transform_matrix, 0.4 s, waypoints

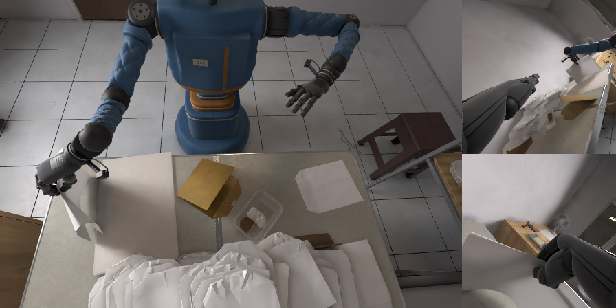R 732 -451 929, 17 -31 -94, 34 -87 35, 0, tips 18 43 121, 25 58 124, 6 59 124, -13 55 121. L 488 281 951, 48 -43 -77, -56 52 -64, 28, tips 57 -103 74, 33 -142 97, 6 -153 101, -22 -144 97. Camera 952 -17 1587, -43 9 -90, 7 100 6
right matrix: 0.924 0.344 0.168 0.732 0.381 -0.871 -0.310 -0.451 0.040 0.350 -0.936 0.929; gripper: 0.000; thumb: 0.018 0.043 0.121; index: 0.025 0.058 0.124; middle: 0.006 0.059 0.124; ring: -0.013 0.055 0.121
left matrix: -0.675 -0.564 0.476 0.488 -0.738 0.519 -0.432 0.281 -0.003 -0.643 -0.766 0.951; gripper: 0.028; thumb: 0.057 -0.103 0.074; index: 0.033 -0.142 0.097; middle: 0.006 -0.153 0.101; ring: -0.022 -0.144 0.097

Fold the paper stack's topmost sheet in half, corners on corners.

right matrix: 0.820 0.459 0.342 0.749 0.571 -0.704 -0.422 -0.461 0.047 0.541 -0.840 0.934; thumb: 0.018 0.047 0.120; index: 0.025 0.054 0.122; middle: 0.006 0.058 0.124
left matrix: -0.675 -0.563 0.476 0.487 -0.738 0.519 -0.432 0.281 -0.004 -0.643 -0.766 0.951; thumb: 0.058 -0.103 0.074; index: 0.033 -0.144 0.094; middle: 0.006 -0.152 0.101; ring: -0.021 -0.144 0.097
